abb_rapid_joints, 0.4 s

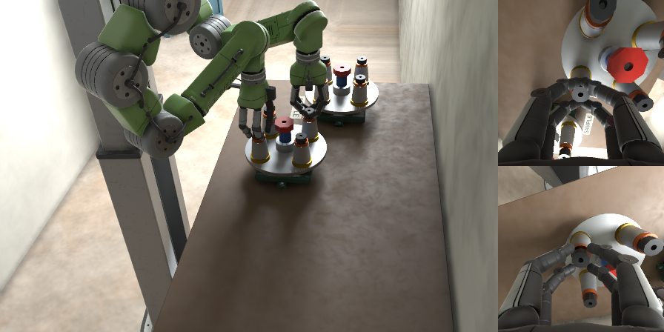R joints -50 -55 63 105 120 148 99, 220 -31 151, 0 0 -100, 34 94 0, 18, tips 18 -17 147, 18 17 147, -18 17 146, -18 -17 147. L joints -28 -36 63 88 115 153 143, 348 56 149, 0 0 -100, -100 0 0, 0, tips 19 5 146, 18 -8 146, -18 -7 146, -18 6 145. Torso joints 828. Base. Camera 361 -1171 960, -12 77 -63, 99 8 -8
T_ROB_R: MoveAbsJ [-50.2,-55.1,63.2,104.7,119.6,148.4,99.4], vmax, fine, tool0;
T_ROB_R: g_MoveTo 18.1;
T_ROB_R: Set_thumb [18.4,-16.9,146.6];
T_ROB_R: Set_index [18.4,17.2,146.6];
T_ROB_R: Set_middle [-18.4,17.1,146.5];
T_ROB_R: Set_ring [-18.4,-17.3,146.7];
T_ROB_L: MoveAbsJ [-27.8,-36.0,63.1,87.7,115.3,153.5,143.1], vmax, fine, tool0;
T_ROB_L: g_MoveTo 0.0;
T_ROB_L: Set_thumb [18.9,5.4,145.9];
T_ROB_L: Set_index [18.4,-7.7,145.6];
T_ROB_L: Set_middle [-18.4,-6.8,145.6];
T_ROB_L: Set_ring [-18.4,6.4,145.5];
Set_torso [828.5];
Set_base [0.0,0.0,0.0];

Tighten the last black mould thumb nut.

T_ROB_R: MoveAbsJ [-50.2,-61.7,71.9,98.9,125.6,140.7,53.0], vmax, fine, tool0;
T_ROB_R: Set_index [18.4,17.1,146.3];
T_ROB_R: Set_middle [-18.4,17.7,146.6];
T_ROB_R: Set_ring [-18.4,-16.4,146.7];
T_ROB_L: MoveAbsJ [-27.8,-41.5,72.5,80.5,121.8,145.5,96.1], vmax, fine, tool0;
T_ROB_L: Set_thumb [18.2,-2.2,141.9];
T_ROB_L: Set_index [18.4,4.1,140.8];
T_ROB_L: Set_middle [-18.4,3.7,140.4];
T_ROB_L: Set_ring [-18.4,-4.8,140.4];
Set_base [0.0,-0.1,0.0];
